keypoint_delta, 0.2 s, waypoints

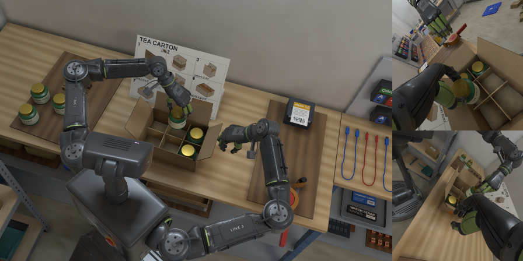R 216 1337 735, 0 100 0, -92 0 39, 18, tips 15 30 125, 21 63 125, 4 63 125, -12 64 121, -28 66 109. L 21 1369 919, -2 100 0, -87 -1 50, 47, tips 15 -15 124, 24 -77 125, 6 -78 126, -10 -43 56, -22 -41 51. Base. Camera 1582, 6 85 52, 100 -7 0

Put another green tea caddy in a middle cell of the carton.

R500500499t500500500i500500500m500500500r500500500l500501500 L501516499514500493488500508t501482497i499508499m500510498r500501500l501500501 B500500500
